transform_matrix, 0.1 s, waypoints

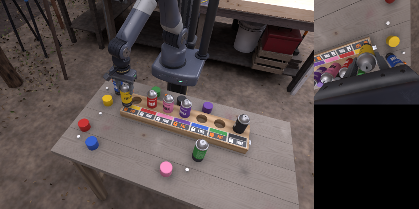R 452 -110 164, 0 0 -100, 1 -100 0, 51. Base. Camera 1019 262 820, -62 -23 -75, -37 93 2
matrix: 1.000 0.006 0.001 0.452 0.006 -1.000 -0.004 -0.110 0.001 0.004 -1.000 0.164; gripper: 0.051
base: 0.000 0.000 0.000

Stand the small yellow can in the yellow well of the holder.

matrix: 1.000 0.002 0.000 0.413 0.002 -1.000 0.000 -0.095 0.000 0.000 -1.000 0.165; gripper: 0.042
